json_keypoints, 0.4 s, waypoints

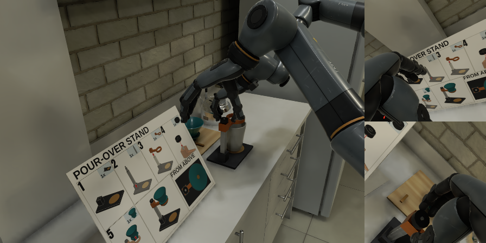R 578 -138 1010, 1 0 -100, 98 -17 1, 37, tips 17 19 123, 26 73 125, 6 73 125, -15 74 121. L 574 194 1182, 0 0 -100, -100 0 0, 96, tips 17 13 122, 29 -106 123, 6 -107 125, -18 -107 121. Base. Camera 491 783 1466, 23 -86 -45, -97 -23 -5
{"right": {"points": [577.0, -138.3, 1129.9, 550.2, -133.1, 1009.6, 606.4, -143.1, 1010.2], "thumb": [17.0, 19.5, 123.4], "index": [25.9, 73.0, 124.8], "middle": [5.6, 73.1, 124.5], "ring": [-15.0, 73.8, 120.7]}, "left": {"points": [574.5, 194.0, 1302.5, 516.3, 193.9, 1182.6, 632.3, 194.0, 1182.4], "thumb": [16.9, 12.7, 122.0], "index": [29.1, -106.0, 123.5], "middle": [5.6, -106.9, 124.6], "ring": [-18.0, -107.0, 121.0]}, "base": [0.0, 0.0, 0.000]}

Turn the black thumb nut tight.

{"right": {"points": [578.4, -137.1, 1129.8, 565.7, -134.4, 1009.6, 593.6, -139.4, 1009.9], "thumb": [17.8, 29.9, 122.7], "index": [24.9, 62.0, 124.8], "middle": [5.6, 63.9, 124.6], "ring": [-13.3, 60.0, 120.8]}, "left": {"points": [574.5, 194.1, 1302.4, 516.3, 194.0, 1182.5, 632.3, 194.1, 1182.3]}}
